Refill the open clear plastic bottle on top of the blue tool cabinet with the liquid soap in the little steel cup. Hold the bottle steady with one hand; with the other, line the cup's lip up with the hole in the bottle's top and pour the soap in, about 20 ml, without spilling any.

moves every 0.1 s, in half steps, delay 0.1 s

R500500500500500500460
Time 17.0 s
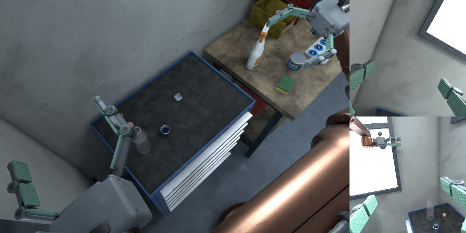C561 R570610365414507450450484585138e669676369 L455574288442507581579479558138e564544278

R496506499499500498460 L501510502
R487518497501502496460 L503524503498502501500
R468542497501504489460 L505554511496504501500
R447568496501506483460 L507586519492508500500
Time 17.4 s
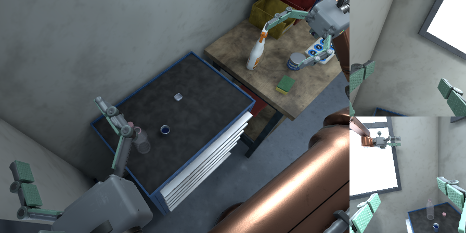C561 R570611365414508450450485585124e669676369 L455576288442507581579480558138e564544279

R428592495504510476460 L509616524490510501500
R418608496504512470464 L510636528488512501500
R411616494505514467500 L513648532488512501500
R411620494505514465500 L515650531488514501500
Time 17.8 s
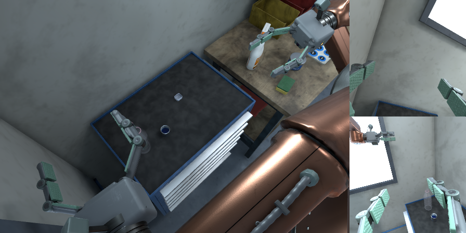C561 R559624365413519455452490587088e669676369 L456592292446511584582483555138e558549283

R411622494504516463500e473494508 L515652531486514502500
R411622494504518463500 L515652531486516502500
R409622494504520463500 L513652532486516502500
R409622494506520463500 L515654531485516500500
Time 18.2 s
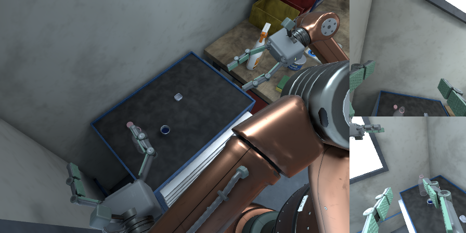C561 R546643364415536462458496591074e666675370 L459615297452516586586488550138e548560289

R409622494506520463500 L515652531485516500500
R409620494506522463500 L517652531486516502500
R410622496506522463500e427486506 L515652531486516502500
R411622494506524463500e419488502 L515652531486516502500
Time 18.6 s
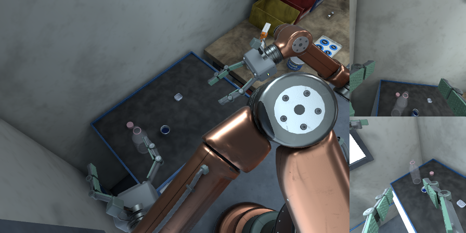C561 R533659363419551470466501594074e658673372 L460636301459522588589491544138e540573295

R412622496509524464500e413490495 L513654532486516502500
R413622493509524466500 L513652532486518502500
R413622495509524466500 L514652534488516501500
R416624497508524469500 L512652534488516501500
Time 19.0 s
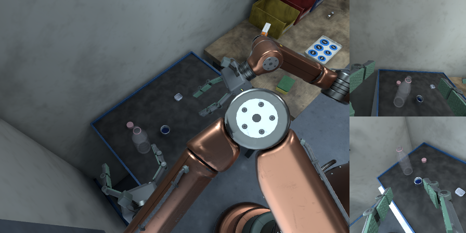C561 R518680363428568482479503598074e646672372 L463661307467528590593496535138e534589299

R418626496508524469500 L510652535488516501500
R420626495509524473500 L507652533488514501500
R424624494508520475500 L505650534490512503500e500622508
R428622495507518479500 L503646534492510502500e520636511
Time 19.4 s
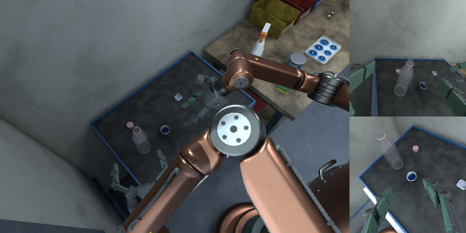C561 R506699362439579493491502600074e632670369 L464685313475533591596499527138e530606301

R441606498504512486500 L502624531494508502500e524630506
R456582498 L501596525
R473554499 L500560516
hold
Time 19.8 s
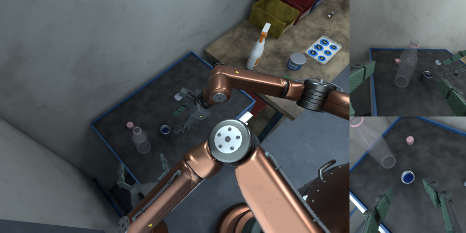C561 R496715362445583498498501600074e620671363 L464703317478536591597500523138e532625301

hold
L500504500
hold
hold
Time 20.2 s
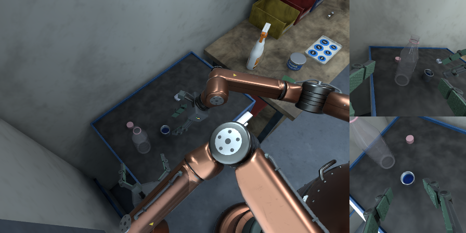C561 R495717362445583499498500600074e618672362 L464706318478536591597500523138e533628301

R499502498500500500487 L500500500500500500460
R496508499 L498504509500500500460
R489518499 L496508524500500500460
R477534500 L489520551500500500460
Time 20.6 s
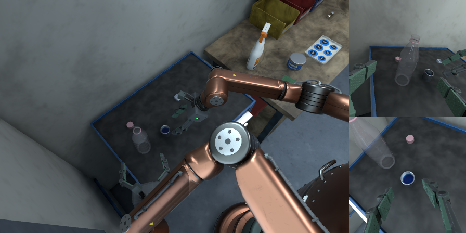C561 R495718362445583499498500600067e618672362 L464706318478536591597500523131e533628301

R467550501 L484530575500500500460
R460560499 L480536591500500500465
R460564499e461510463 L479538595e522526504
R464556498e463508465 L481534586e526534503
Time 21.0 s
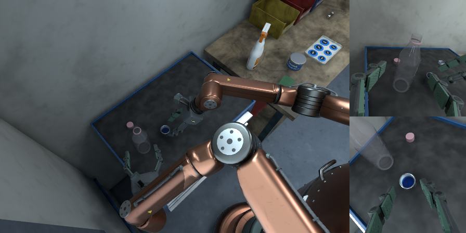C561 R490725362445584498498501600061e614672359 L462711329479536591597500523096e534630302

R470548498e469506469 L485528573e523532502
R475538499e473502476 L487520556500498500500e515524502
R481530499e478500481 L492516544
R485522498 L492510531
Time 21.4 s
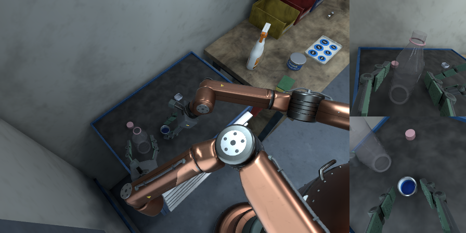C561 R486732362445583498498500600061e609673354 L460715339479536591597500523084e537634302

R491516498 L494508522
hold
hold
hold
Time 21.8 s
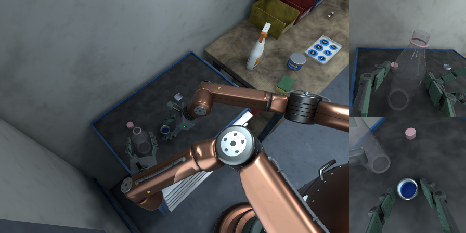C561 R484735362445583499498500600061e607673352 L458716344478536591597500523084e537636302

R500500500500500500475 L500500500500500500476
hold
hold
hold
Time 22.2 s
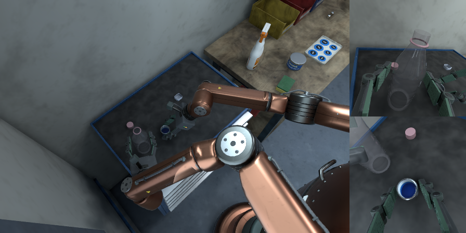C561 R484735362445583499498500600055e607673352 L458717344478536591597500523079e537636302

hold
hold
hold
R500498500500500500492
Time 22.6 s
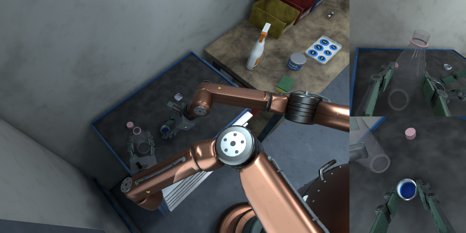C561 R484735362445583499498500600042e607673352 L458717344478536591597500523062e537636302

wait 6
R502498499
hold
hold
R502498499
hold
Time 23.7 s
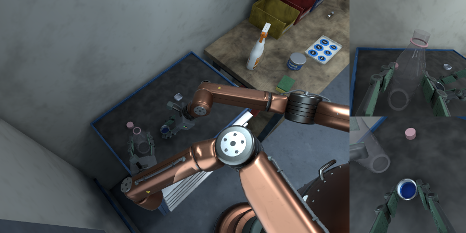C561 R484735362445583499498500600042e607673352 L458717344478536591597500523061e537636302

hold
R500494500
R500488500
R500472500
R500456500
R499430498500504500500
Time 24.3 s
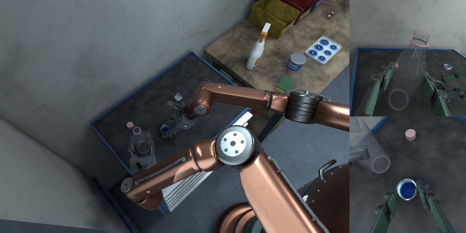C561 R484733362445583499498500600042e607673352 L458717344478536591597500523061e537636302

R499406496500510500500
R498386492500522500500
R499380490499534498500e491466521 L501498498
R498382486496544495500 L505490496
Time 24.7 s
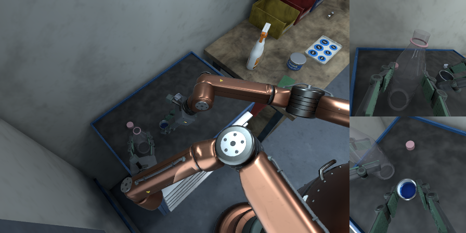C561 R484720362445583502504500600042e607669356 L458717344478536591597500523061e537636302

R498386486495548489500 L511480495500502500500
R498392484490548486500 L534472488500508500500
R499396482487548483500 L559470481500516500500
R498404478484546480500 L584476474500522500500
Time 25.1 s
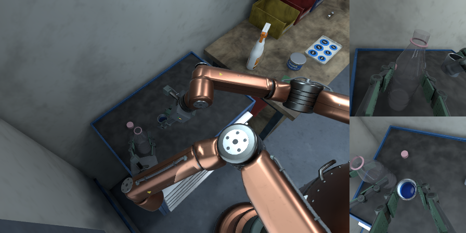C561 R483703360451586512528503596042e603662358 L461714343480536591598500522061e538634302

R500408477482546480500 L600484470500526500500
R501414475480544479500 L603494467500526500500
R500418471478544481500 L598502471500524500500
R501422466479544483500 L584508474502522499500
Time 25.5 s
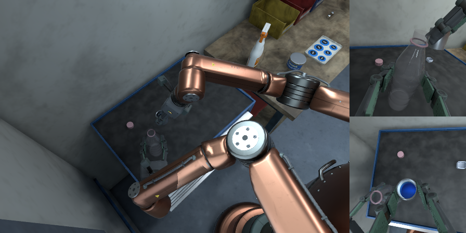C561 R483689356463592514551508586042e593651355 L475712338491536593600500510061e544634304

R502428462477544484500 L569516479502518499500
R504434455477544486500e457434473 L548520485502514499500e503514497
R504444449475546486500 L532524489
R507456444476546490500 L517520495
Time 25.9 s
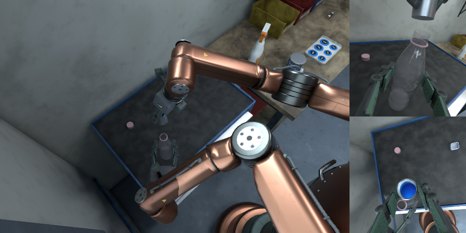C561 R483679351474596509570512571042e585640351 L485714335499536593600500501061e548636304

R508468440475546491500 L510516497
R510482439478546494500e483486482 L504508499500502500500
R510492439478546496500e490496488
R510506439482548497500e495508489
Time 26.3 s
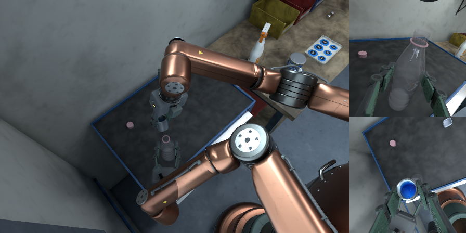C561 R484674342479598503585517550042e581635347 L486716335501536593600500499061e547638304

R509516442487550497500
R506526446489552499500
R504532455492552500500e499524488
R501540466492552500500e502520493
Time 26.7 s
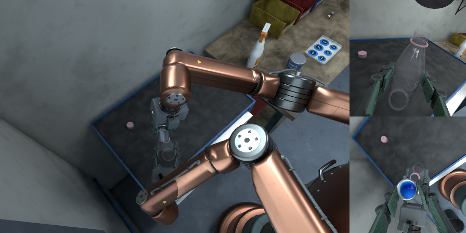C561 R485676334481598501594518528042e580637345 L486717335501536593600500499061e547638304

R498542478492550502500
R496540487492548502500
R494534493494542502500
R495524497496532501500
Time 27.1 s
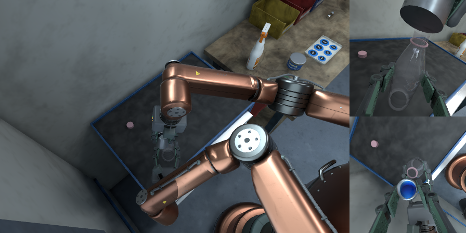C561 R484683330480598502598520498042e580640344 L486717335501536593600500499061e547638304

R496514499498522501500
R498508501498514501500
R500502500
hold
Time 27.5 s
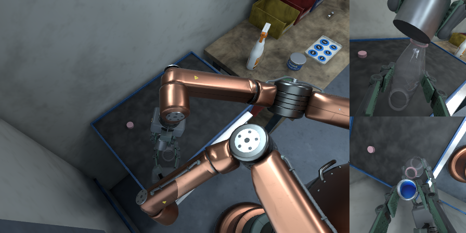C561 R484685329481598503597520487042e580642343 L486717335501536593600500499061e547638304

hold
hold
hold
hold
